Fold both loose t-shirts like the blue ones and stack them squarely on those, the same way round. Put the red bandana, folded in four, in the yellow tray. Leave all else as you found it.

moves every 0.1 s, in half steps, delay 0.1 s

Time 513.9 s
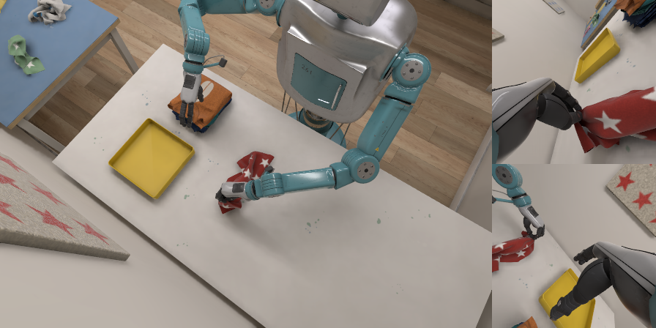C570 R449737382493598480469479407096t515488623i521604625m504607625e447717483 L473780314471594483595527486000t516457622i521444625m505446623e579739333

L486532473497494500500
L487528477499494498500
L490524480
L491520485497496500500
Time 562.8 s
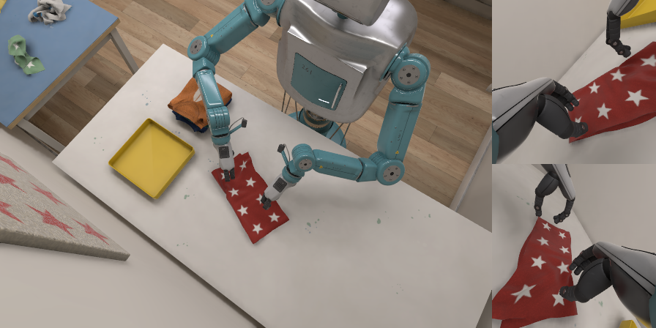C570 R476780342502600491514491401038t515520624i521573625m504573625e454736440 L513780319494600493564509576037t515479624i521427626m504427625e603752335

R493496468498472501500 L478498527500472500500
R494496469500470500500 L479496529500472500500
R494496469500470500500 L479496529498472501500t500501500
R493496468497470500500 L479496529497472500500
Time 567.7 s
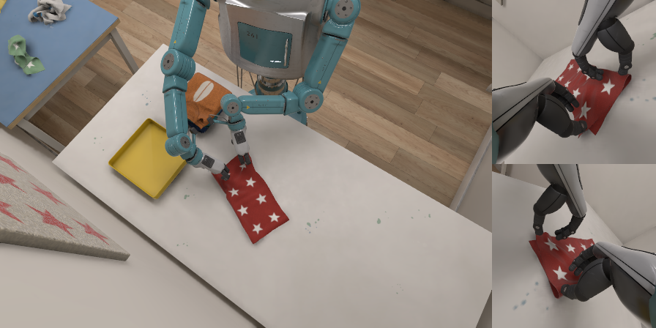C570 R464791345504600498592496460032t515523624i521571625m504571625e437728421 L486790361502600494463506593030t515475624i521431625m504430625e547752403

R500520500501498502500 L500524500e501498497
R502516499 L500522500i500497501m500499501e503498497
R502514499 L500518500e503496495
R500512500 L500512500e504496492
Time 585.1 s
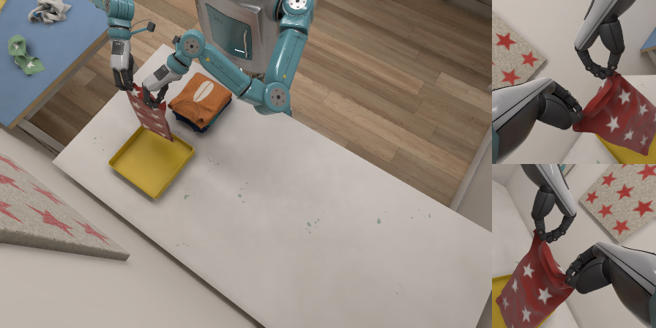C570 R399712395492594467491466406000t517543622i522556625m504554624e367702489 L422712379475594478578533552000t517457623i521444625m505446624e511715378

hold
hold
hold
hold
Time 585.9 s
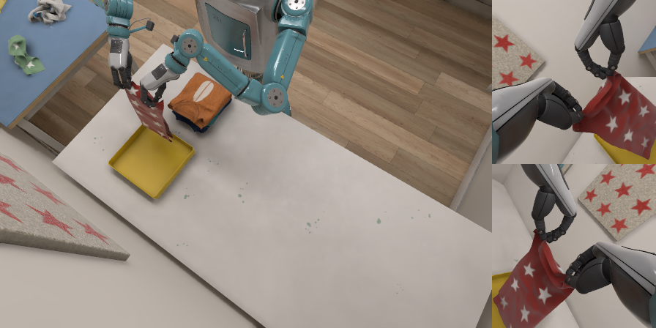C570 R400712394491594467491467406000t517543622i522556625m504554624e368702489 L423712378474594478578534552000t517457623i521444625m505446624e511715378

hold
hold
hold
hold
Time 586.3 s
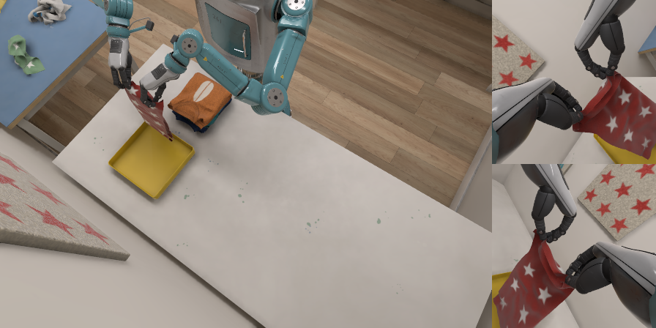C570 R400712394491594467491466406000t517543622i522556625m504554624e368702489 L423712378474594478578534552000t517457623i521444625m505446624e511715378

hold
hold
hold
hold
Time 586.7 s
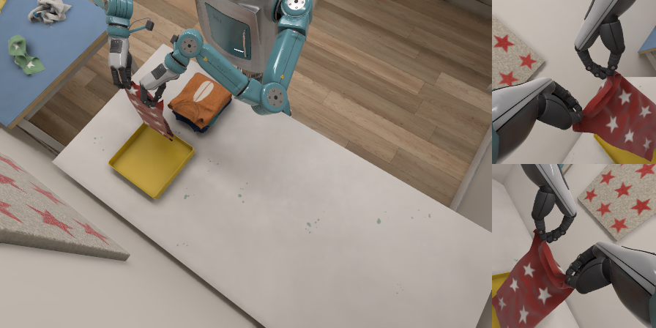C570 R400712394491594467491466406000t517543622i522556625m504554624e368702489 L423712378474594478578534552000t517457623i521444625m505446624e511715378

hold
hold
hold
hold
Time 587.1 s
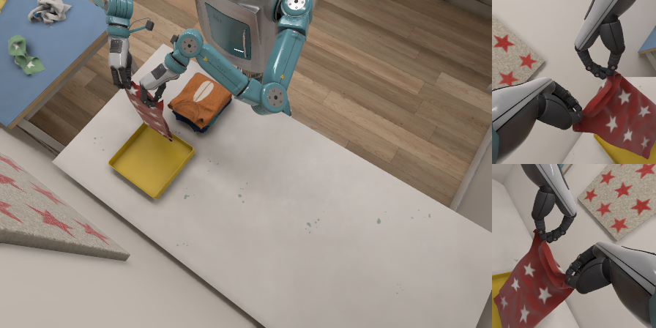C570 R400712394491594467491466406000t517543622i522556625m504554624e368702489 L423712378474594478578534552000t517457623i521444625m505446624e511715378

hold
hold
hold
hold
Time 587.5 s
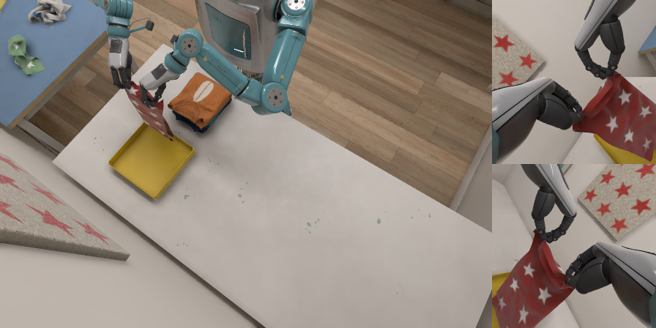C570 R400712394491594467491466406000t517543622i522556625m504554624e368702489 L423712378474594478578534552000t517457623i521444625m505446624e511715378

hold
hold
hold
hold
hold
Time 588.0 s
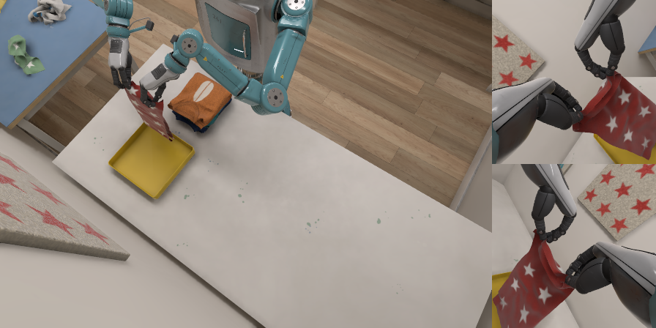C570 R400712394491594467491466406000t517543622i522556625m504554624e368702489 L423712378474594478578534552000t517457623i521444625m505446624e511715378

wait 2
R501500502 L501498502
R505500504 L502496503
R506500505 L506492505
R507500507 L509492509
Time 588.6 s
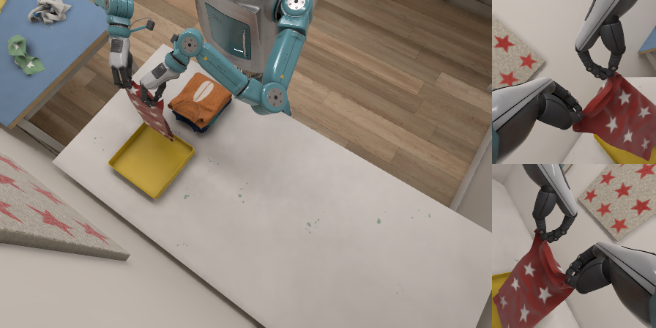C570 R400712395491594467491466406000t517543622i522556625m504554624e368702489 L423711379474594478578534552000t517457623i521444625m505446624e511715378

R509500509500502500500 L511492509500502500500
R511500512 L511492509
R514500512 L513494511
R512502513 L514496512500502500500
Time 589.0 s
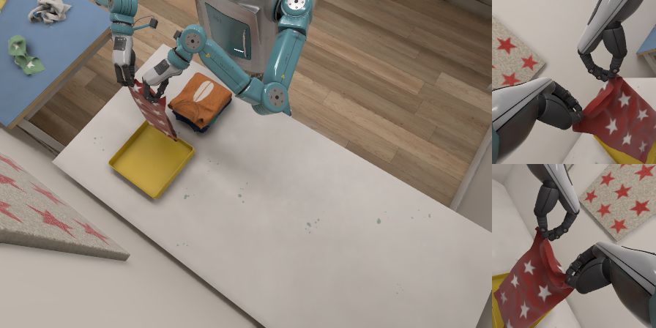C570 R403712397491594467490466406000t517543622i522556625m504554624e367702489 L426710381474594478579534552000t517457623i521444625m505446624e512714378

R512504513 L514500512
R514506512500502500500 L514504512
R514512512 L512510513
R513518511 L511514512
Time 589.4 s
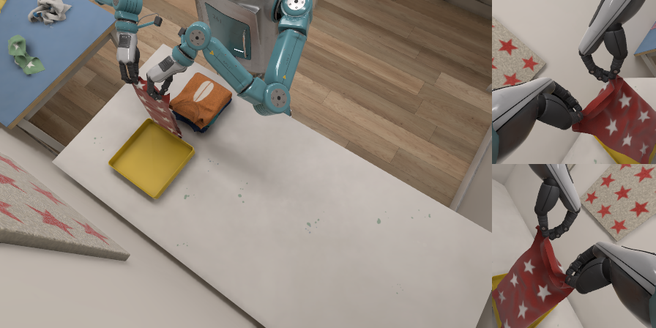C570 R406714400491594467489466407000t517543622i522556625m504554624e367703490 L428711384474594478579534551000t517457623i521444625m505446624e513715378

R507520507 L507518507
R502518503 L504518502
R501518502 L501518502
R501518502 L501518502
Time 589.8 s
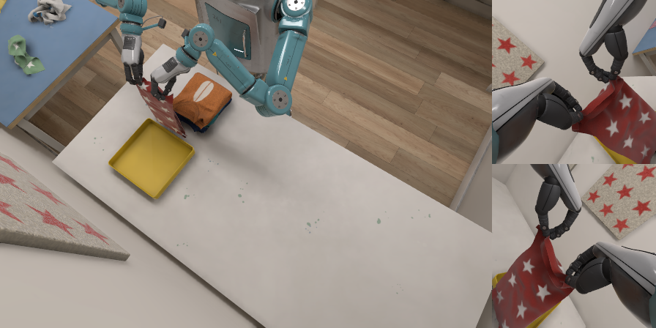C570 R407718401491594467489466406000t517543622i522556625m504554624e367705491 L429714385474594478579534551000t517457623i521444625m505446624e515718378

R501516502 L500518500
R500516500 L500514500
R500514500 L500512500
R500512500 L500512500
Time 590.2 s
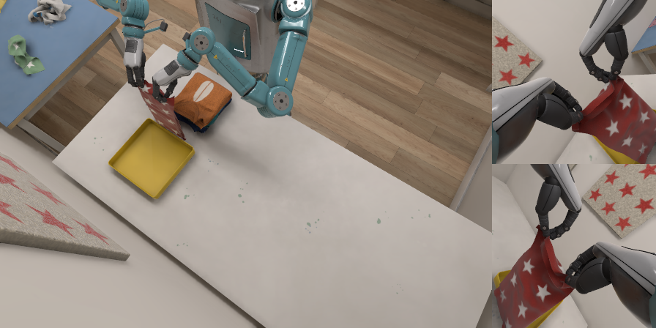C570 R407721401491594467489466406000t517543622i522556625m504554624e367707491 L429718385474594478579534551000t517457623i521444625m505446624e516720378

R500508500 L500510500
R500506500 L500506500
hold
hold
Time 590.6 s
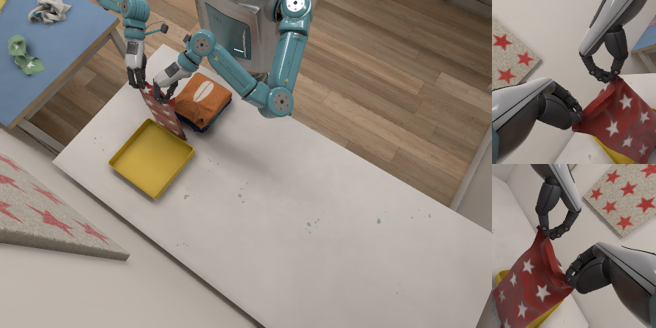C570 R407722401491594467489466407000t517543622i522556625m504554624e367708492 L429719385474594478579534551000t517457623i521444625m505446624e516721378

hold
hold
hold
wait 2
R495500494 L497500492
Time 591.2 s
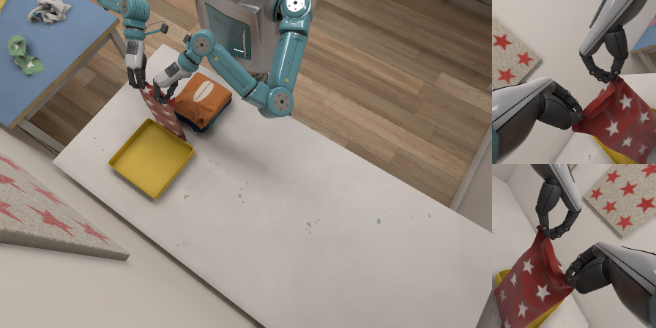C570 R407722401491594467489466406000t517543622i522556625m504554624e367708492 L429719385474594478579534551000t517457623i521444625m505446624e516721378

R491500487 L492500486
R486500481 L486500478
R483502473 L483502473
R479504468 L479504468
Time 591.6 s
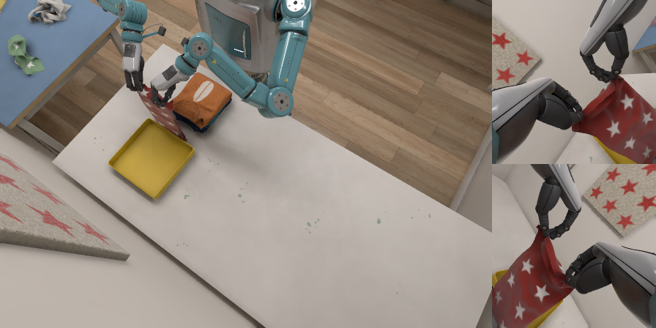C570 R404722397491594467489466406000t517543622i522556625m504553624e368708490 L427719381474594479579534551000t517457623i521444625m505446624e516721378

R476506463 L476504463
R473506460e505496486 L473506460498502501500
R473508460500502500500 L473508460
R475508462498502501500 L476510460
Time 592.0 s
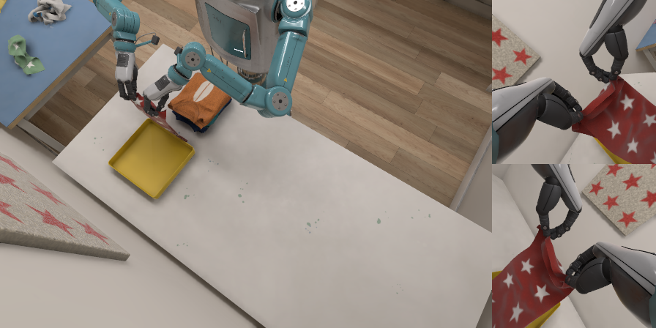C570 R399724388491594468489467406000t517543622i522556625m504553624e369708487 L421721372474594478580534550000t517457623i521444625m505446624e515721379

R474512464 L475512462
R474518464 L475516462500500503500
R474522464496500501500 L476522463498500504500
R476526463 L479528464e500506503
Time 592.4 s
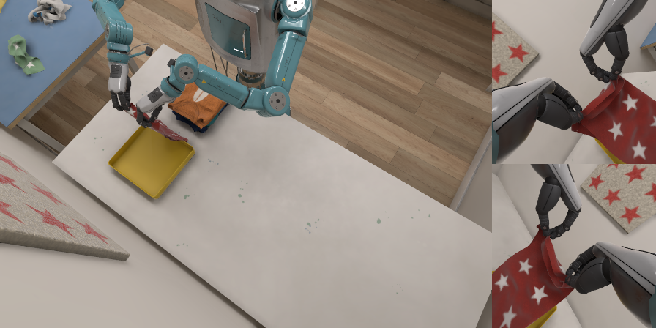C570 R393727381490594466489465407000t517543622i522556625m504553624e371710484 L416724364473594478579535550000t517457623i521444625m505446624e513721379

R477530465 L478530466497500502500e498504501
R478532466498500501500 L478532466497500502500
R478534466497500502500 L478532466
R477532468 L478532466498500501500
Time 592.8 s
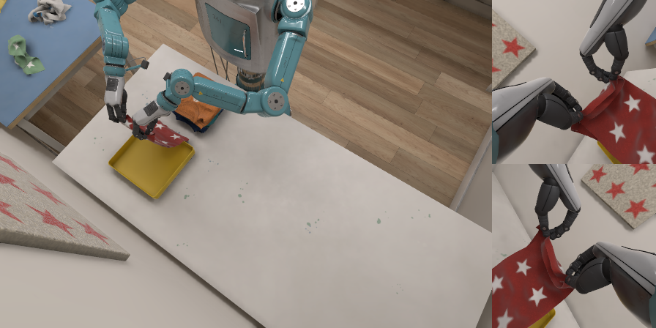C570 R389734373490593465489464407000t517543622i522556625m504553624e373713480 L411731357472593477579536549000t517457623i521444625m505446624e512723380

R478532469496500501500 L479532468497500502500
R478532469 L481532470498500504500
R479534471 L481534470
R479534471498500501500 L481534470500500503500
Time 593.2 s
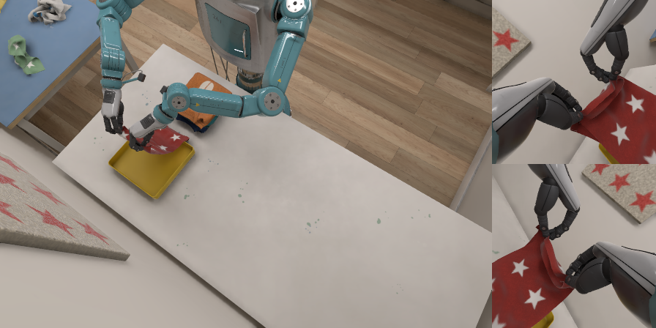C570 R384741366490592463489462408000t517543622i522556625m504553624e376716477 L407738350470592476578538549000t517457623i521444625m505446624e510725382

R479536471497500502500 L479536471497500502500
R480536472e515506484 L482536471
R481536474497502500500 L482536471
R481536474497502500500 L483536473500500503500
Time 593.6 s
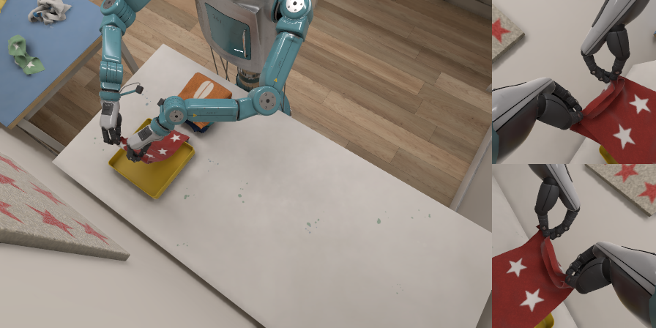C570 R380748360489592462489461409000t517543622i522556625m504553624e380718473 L403745344469592475578539549000t517457623i521444625m505446624e506726384

R481538474497500502500 L481538474498500504500
R482536476 L484538477
R485534479 L488534479
R488530484497500500500 L488530484
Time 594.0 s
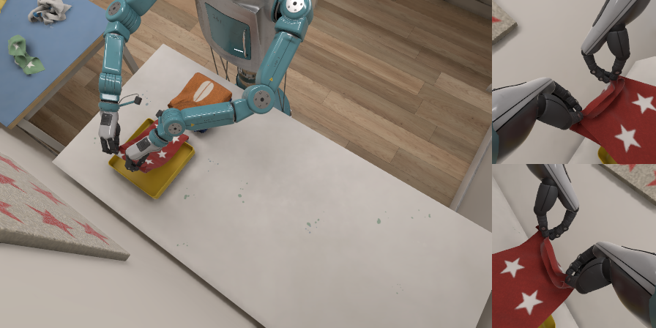C570 R376756355488591461490460409000t517543622i522556625m504553624e385720468 L399753339468591474577541548000t516457623i521444625m505446624e502727386

R489526485 L489526485498500501500
R489522488 L491522487
R493518490 L495518489
R494514492 L494514492
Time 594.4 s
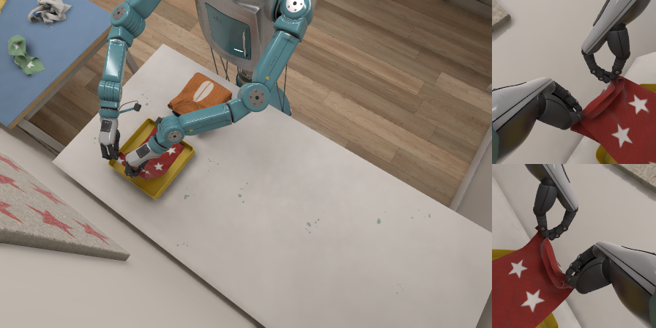C570 R374761352489591460490458410000t517543622i522556625m504553624e388721465 L397758336467591474577542548000t516457623i521444625m505446624e498726388

R495512494 L495510494
L498506497
hold
hold
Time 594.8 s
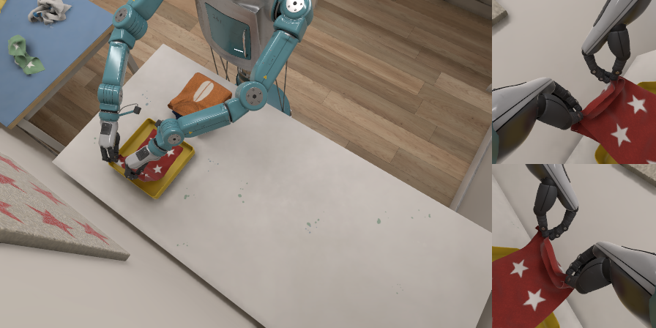C570 R374763352489591460490458410000t517543622i522556625m504553624e390721464 L397759335467591474577542548000t516457623i521444625m505446624e497726389

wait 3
R499500498498500501500 L500500497498500501500
R498502497 L499500496
R495502494496500501500 L495500494497500502500
R493500490494500502500 L493500490496500505500
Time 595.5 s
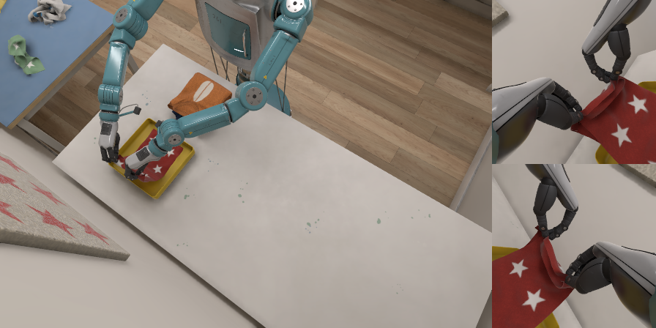C570 R373763351488590458490457410000t517543622i522556625m504553624e390721463 L396760334466590473577543547000t516457623i521444625m505446624e497726389

R490500490494500502500 L492500489495500506500
R491500487494500502500 L493500487495500506500
R492500489494500502500 L492500489496500505500
R493500490494500502500 L493500490496500505500
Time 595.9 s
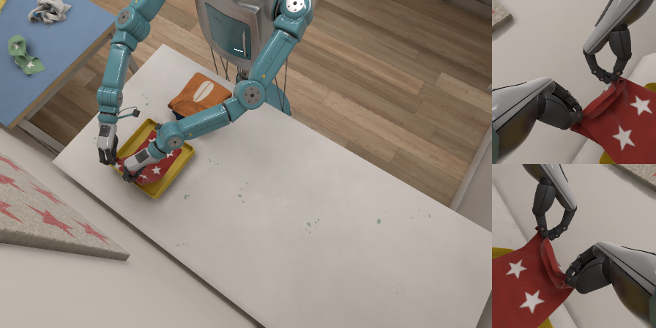C570 R371763348487588454491453412000t517543622i522556625m504553624e393721461 L394760332462588470575548546000t516457623i521444625m505446624e495726390

R495500494 L495500494
R496500495497500502500 L498500494
hold
hold
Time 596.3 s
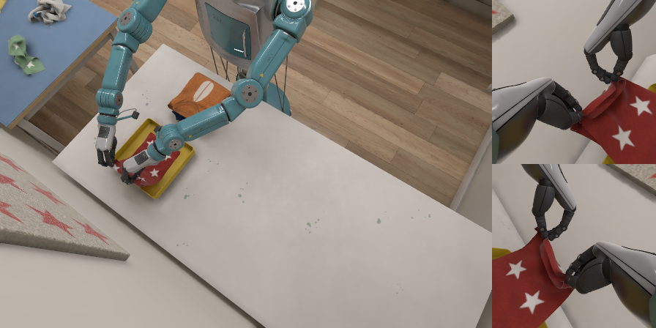C570 R371763347486587452491451414000t517543622i522556625m504553624e395721460 L394759331461587469574550545000t516457623i521444625m505446624e493725391

hold
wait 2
R504500505502500499500 L502502506
R507500510503500498500 L505502511500498497500
R509502516506500498500 L511502515502498496500
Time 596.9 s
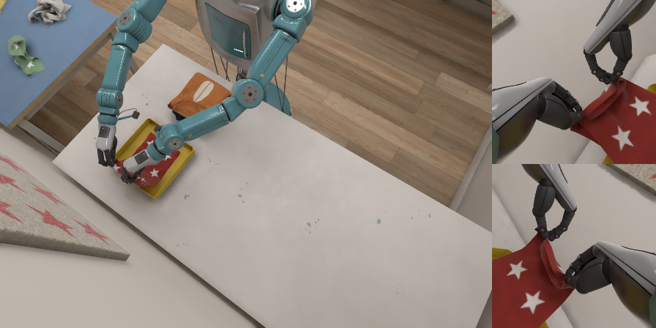C570 R371763348486587453491452413000t517543622i522556625m504553624e393721461 L394760332462587469574549546000t516457623i521444625m505446624e495726391

R511502519506498498500 L512504521504500495500
R513504525508498497500e470504527 L516506525505500494500
R517506530508498497500e469504529 L518506529507498493500
R519506533510498497500e472506530 L519508533507498493500
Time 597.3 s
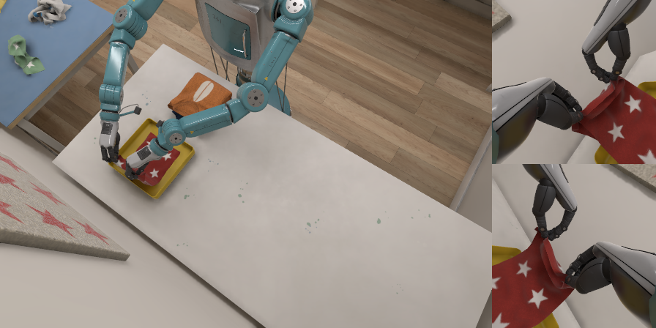C570 R374764353488590457491456411000t517543622i522556625m504553624e387722467 L397761337466590472576544548000t516457623i521444625m505446624e499730389

R520508535510498497500e476506528 L519508536507498493500
R519510533510500497500 L519514536509498491500
R519514533510500497500 L519514536507498493500
R517516534510498497500 L519518536507498493500e519512496
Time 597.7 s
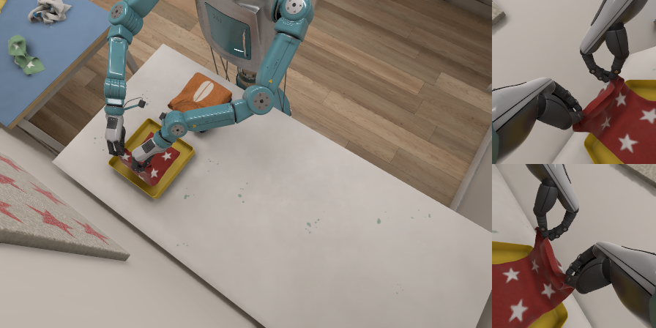C570 R378766361490593464491463407000t517543622i522556625m504553624e383724472 L402763345471593476577537551000t516457623i521444625m505446624e504734389

R519516533509498496500 L519518536507498493500
R518516532509498496500 L519520533506496491500
R517518530510500497500 L519522533506496491500
R517520530510498497500 L518522532507496493500
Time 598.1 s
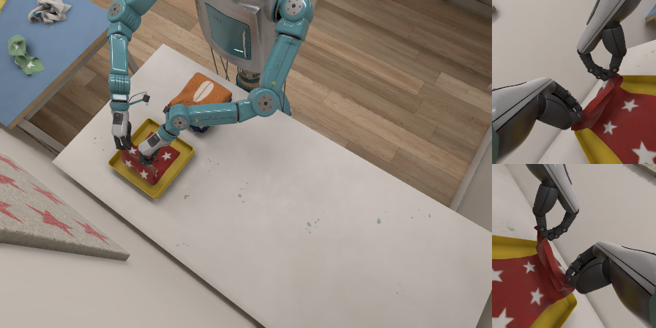C570 R382770368492595471491470405000t517543622i522556625m504553624e380726477 L406768352477595479578531555000t516457623i521444625m505446624e507737389

R518522529510498497500 L518526532509496491500
R517524527510498497500 L517526530507496493500
R516526525510498497500 L518528529507496493500
R515526524509498499500 L516530525507496493500
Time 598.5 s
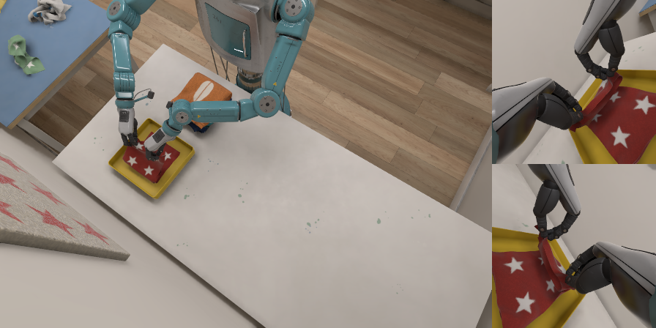C570 R386775374495597477492477403000t517543622i522556625m504553624e379727480 L410773359483597484578523559000t516457623i521444625m505446624e509740391

R514526522508500497500 L515530524505496494500
R511524519506500498500 L511528522505496496500
R509522516506500498500 L510526517505496496500
R508522514 L508524514
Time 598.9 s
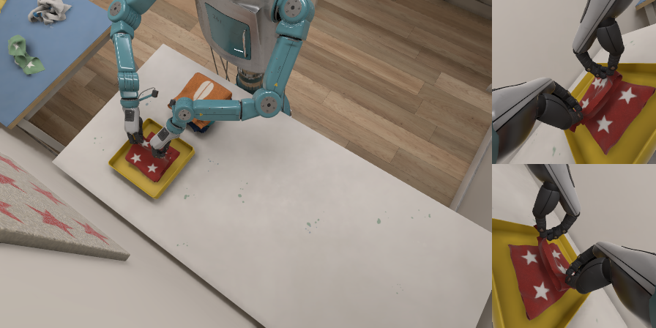C570 R388780378496598482492482402000t517543622i522556625m504553624e379729482 L412779364487598487576518562000t516458623i521444625m505446624e510743393

R507520510504500499500 L508522511502498496500
R506516508 L507518510
R505514506 L504516509502498499500
R503512508502500499500 L505512506502498499500
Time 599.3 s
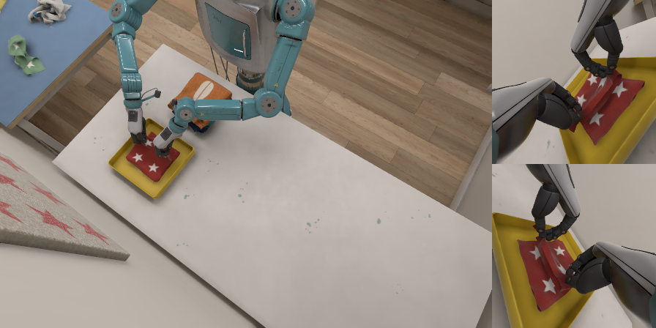C570 R390784380496599484492484402000t517543622i522556625m504553624e379731482 L414783366488599488576516563000t516458623i521444625m505446624e511745394

R501508504 L502508503
L501504502
R500500500
hold
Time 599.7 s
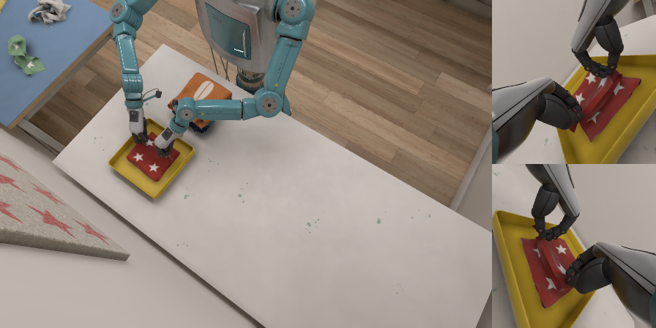C570 R390785381497599485491484402000t517543622i522556625m504553624e379731483 L414785367489599488576516564000t516458623i521444625m505446624e511746394

hold
R500500500
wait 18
Ri498487495
hold
hold
hold
Rt501515494m500496498
hold
hold
Ri499486495
hold
Ri499486494
Rm501495498
hold
hold
hold
R501500502504500499500 L500500500503500498500
R502500503509500499500e497486492 L501500502506500495500
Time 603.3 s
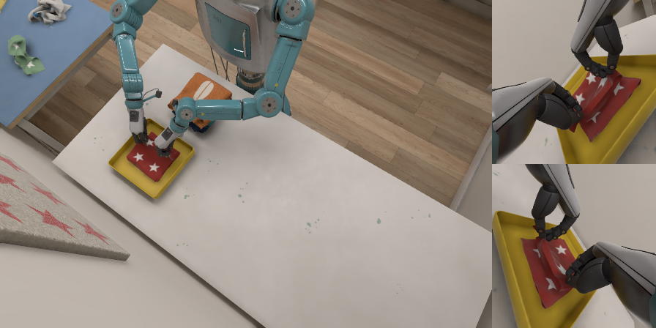C570 R390785381497599485491485402000t516543623i522556625m505553624e379731482 L414785367489599489576516564000t516458623i521444625m505446624e511746394

R504498505512500496500 L502500503509502491500
R503498508514502495500 L504500505512502489500
R506498508518502494500 L502498506515502487500
R506500508523502494500 L502500506515502484500
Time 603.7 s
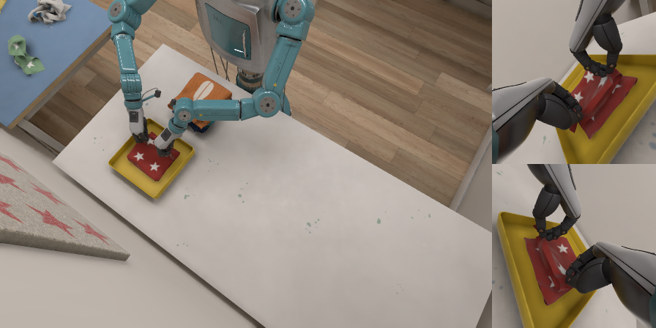C570 R391785382499600494490494401000t516543623i522556625m505553624e379728480 L415785368496600496577506564000t516458623i521444625m505446624e508743394

R505498506523502494500 L501500504515502484500
R505500506523502494500 L502500506517502485500
R502500506523502494500 L501500504517502485500
R502500503521502492500 L501502502517502483500
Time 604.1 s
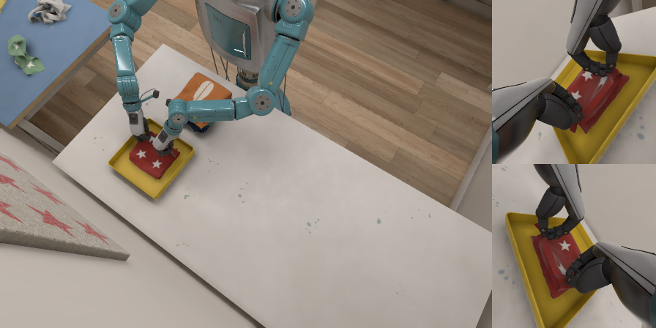C570 R392784384504599511489511401000t516543623i522556625m505553624e382725474 L416785370507599508578490562000t516458623i521444625m505446624e502739393

R500500500523502494500 L500502500517502483500
R499500498521500495500 L499502498517502485500
R500504500516500495500 L499504498512500489500
R499508498512500496500 L499508498509500491500
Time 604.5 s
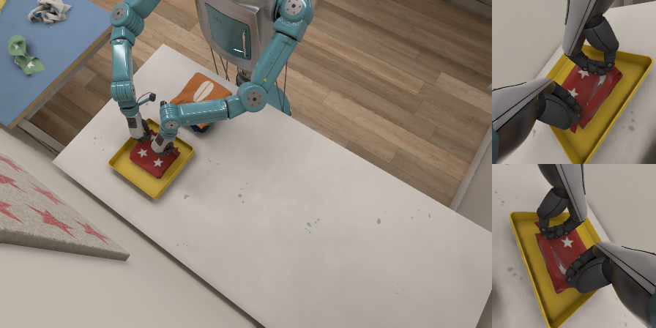C570 R393785385509596526489527404000t516543623i522556625m505553624e387723467 L416785370518596520576473559000t516458623i521444625m505446624e495734394

R499512498509500496500 L499514498507500493500
R499516498508500497500 L499516498507500493500
R499518498506500498500 L500518500
R499516498504500499500 L500516497503500498500
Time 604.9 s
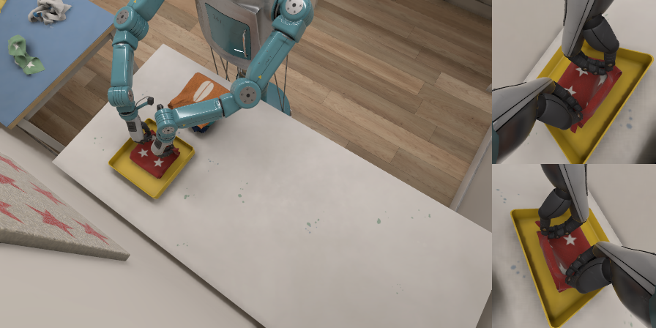C570 R393787385512594532490533406000t516543623i522556625m505553624e391723463 L416788370523594525575466557000t516458623i521444625m505446624e491732396

R496514495 L499514496502498499500
R494514492501500502500 L495512494
R493512493 L495512494500498500500e488486504
R495512494 L495510494e490484503
